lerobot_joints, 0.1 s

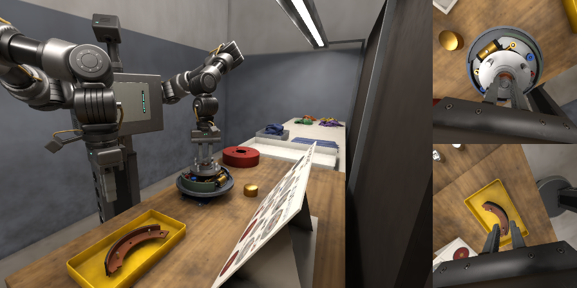R joints 113 26 -117 97 -72 19 72, 550 -225 172, 0 0 -100, -100 5 0, 22. L joints 119 18 -126 116 -55 14 -31, 469 155 144, 0 0 -100, -58 -82 0, 23. Torso joints 751. Base. Camera 1039 -355 425, -68 68 -27, 70 71 2
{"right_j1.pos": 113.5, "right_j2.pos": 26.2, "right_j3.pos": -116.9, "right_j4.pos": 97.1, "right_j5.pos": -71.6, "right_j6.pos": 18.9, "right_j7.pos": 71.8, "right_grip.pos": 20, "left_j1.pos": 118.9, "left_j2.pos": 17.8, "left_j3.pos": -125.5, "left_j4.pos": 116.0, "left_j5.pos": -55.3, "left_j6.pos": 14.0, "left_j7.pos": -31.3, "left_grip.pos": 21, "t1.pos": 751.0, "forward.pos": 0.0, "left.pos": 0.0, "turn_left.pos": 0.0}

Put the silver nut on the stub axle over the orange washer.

{"right_j1.pos": 113.5, "right_j2.pos": 26.4, "right_j3.pos": -116.9, "right_j4.pos": 97.2, "right_j5.pos": -71.5, "right_j6.pos": 18.9, "right_j7.pos": 71.8, "right_grip.pos": 20, "left_j1.pos": 119.7, "left_j2.pos": 17.1, "left_j3.pos": -126.6, "left_j4.pos": 116.6, "left_j5.pos": -53.8, "left_j6.pos": 13.6, "left_j7.pos": -59.4, "left_grip.pos": 0, "t1.pos": 750.9, "forward.pos": -0.1, "left.pos": 0.0, "turn_left.pos": 0.0}
